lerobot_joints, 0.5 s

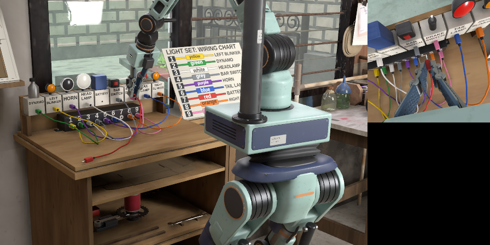R joints -16 30 5 108 -22 19 30, 589 177 142, 42 7 -91, 15 -99 0, 12. Torso joints 361. Camera -1146 883 530, 85 -45 -26, -46 -89 1
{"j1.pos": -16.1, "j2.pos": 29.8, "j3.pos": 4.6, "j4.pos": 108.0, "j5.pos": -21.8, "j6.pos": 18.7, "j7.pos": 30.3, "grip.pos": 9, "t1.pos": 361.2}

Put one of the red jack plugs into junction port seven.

{"j1.pos": -23.6, "j2.pos": 39.6, "j3.pos": -2.3, "j4.pos": 106.9, "j5.pos": -23.3, "j6.pos": 9.4, "j7.pos": 35.1, "grip.pos": 0, "t1.pos": 361.3}
